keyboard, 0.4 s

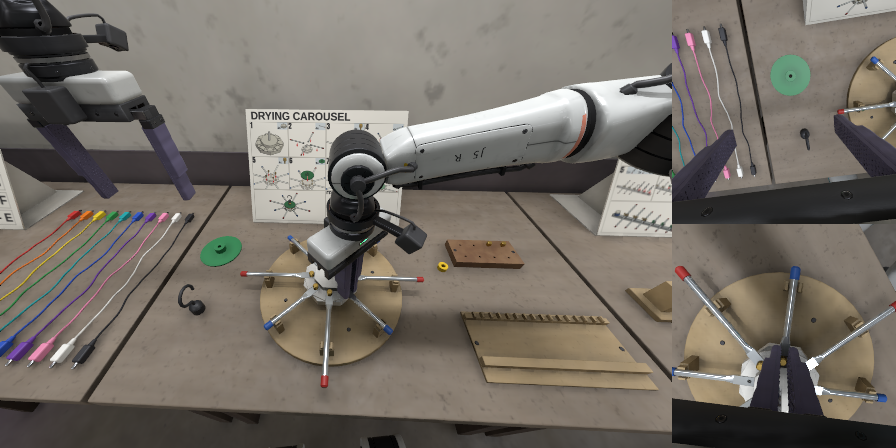R 22 382 230, 0 100 0, -74 0 -68, 9. L -321 217 316, 0 100 0, 100 0 -4, 128. Base. Camera 1225, 0 68 73, 100 0 0

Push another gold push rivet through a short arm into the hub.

R> d1 f4 x9
